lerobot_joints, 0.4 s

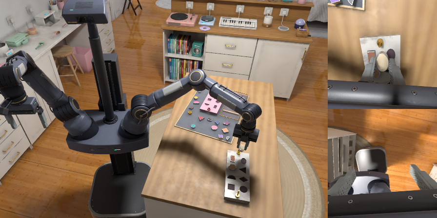R joints -12 11 14 67 -22 111 20, 397 -203 1284, 0 0 -100, 0 -100 0, 110. L joints -87 -42 -114 58 -53 86 114, 279 708 992, 0 -1 -100, 41 91 -1, 25. Torso joints 530. Base. Camera 1144 317 1983, -76 1 -65, 2 100 -1
{"right_j1.pos": -12.2, "right_j2.pos": 10.5, "right_j3.pos": 14.0, "right_j4.pos": 66.9, "right_j5.pos": -21.9, "right_j6.pos": 110.6, "right_j7.pos": 19.9, "right_grip.pos": 100, "left_j1.pos": -87.0, "left_j2.pos": -41.9, "left_j3.pos": -114.5, "left_j4.pos": 58.1, "left_j5.pos": -52.8, "left_j6.pos": 86.0, "left_j7.pos": 113.8, "left_grip.pos": 23, "t1.pos": 530.2, "forward.pos": 0.0, "left.pos": 0.0, "turn_left.pos": 0.0}

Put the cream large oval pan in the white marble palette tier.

{"right_j1.pos": -12.1, "right_j2.pos": 10.5, "right_j3.pos": 14.0, "right_j4.pos": 67.0, "right_j5.pos": -21.9, "right_j6.pos": 110.6, "right_j7.pos": 19.8, "right_grip.pos": 100, "left_j1.pos": -92.7, "left_j2.pos": -48.8, "left_j3.pos": -117.9, "left_j4.pos": 52.6, "left_j5.pos": -56.7, "left_j6.pos": 83.2, "left_j7.pos": 115.8, "left_grip.pos": 0, "t1.pos": 530.3, "forward.pos": 0.1, "left.pos": 0.0, "turn_left.pos": 0.0}
